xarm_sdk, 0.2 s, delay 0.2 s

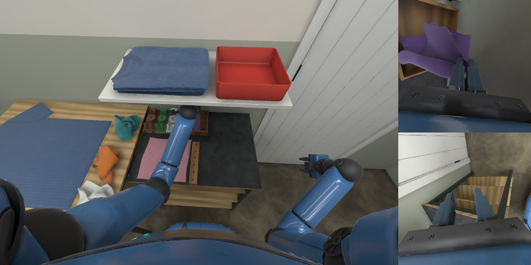R 435 -460 111, 48 0 -88, -88 0 -48, 38. L 713 70 174, 77 0 -64, 64 0 77, 9. Head 3 54. Camera 103 4 794, 58 3 -81, 5 -100 0
right.set_servo_cartesian([434.5, -460.0, 110.5, -151.5, -0.2, -89.9])
right.set_gripper_position(348)
left.set_servo_cartesian([713.1, 69.7, 173.7, 129.5, -0.1, 90.0])
left.set_gripper_position(79)
head.move(2.9, 54.4)

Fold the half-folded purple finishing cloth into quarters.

right.set_servo_cartesian([434.2, -460.1, 110.6, -151.5, -0.2, -89.9])
left.set_servo_cartesian([688.3, 53.6, 206.0, 119.8, -0.3, 90.0])
left.set_gripper_position(64)
head.move(3.1, 54.4)
